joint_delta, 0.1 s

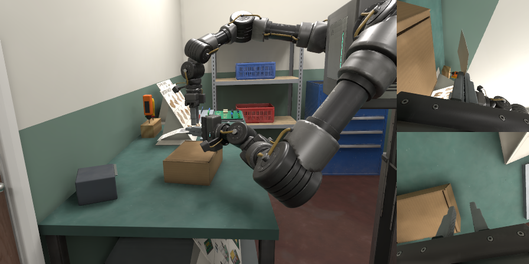R joints 105 10 -127 74 -61 23 -23, 619 -161 151, 0 0 -100, -3 -100 0, 30. L joints 39 28 -84 110 45 -33 -60, 585 43 164, 89 -45 -4, 4 -1 100, 0. Torso joints 809. Base. Camera 329 951 396, 24 -94 -24, -97 -23 -4

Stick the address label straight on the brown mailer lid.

R499500500499500500500500 L484483465504497551483500 B500500500
